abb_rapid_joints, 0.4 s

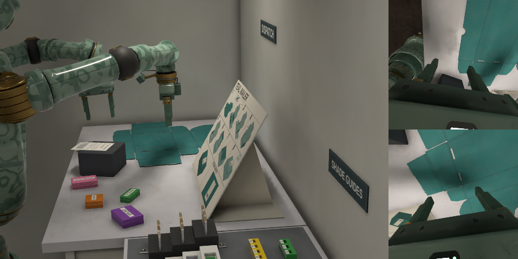R joints 111 4 -111 46 -100 100 -138, 640 -81 120, 2 -1 -100, 56 83 0, 100. L joints 106 28 -89 107 126 -108 -11, 472 77 131, 7 -4 -100, 82 -56 8, 70. Torso joints 270. Base. Camera -377 -1669 610, 55 79 -27, 81 -58 -3
T_ROB_R: MoveAbsJ [111.5,4.2,-110.9,46.1,-100.0,100.1,-137.8], vmax, fine, tool0;
T_ROB_R: g_MoveTo 100.0;
T_ROB_L: MoveAbsJ [106.1,27.9,-89.5,106.7,126.5,-107.5,-11.1], vmax, fine, tool0;
T_ROB_L: g_MoveTo 70.0;
Set_torso [270.5];
Set_base [0.0,0.0,0.0];

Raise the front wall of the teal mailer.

T_ROB_R: MoveAbsJ [111.4,4.3,-110.8,46.1,-99.9,100.1,-137.9], vmax, fine, tool0;
T_ROB_L: MoveAbsJ [106.1,27.8,-89.5,106.5,126.5,-107.6,-11.1], vmax, fine, tool0;
Set_base [38.6,-0.6,2.4];
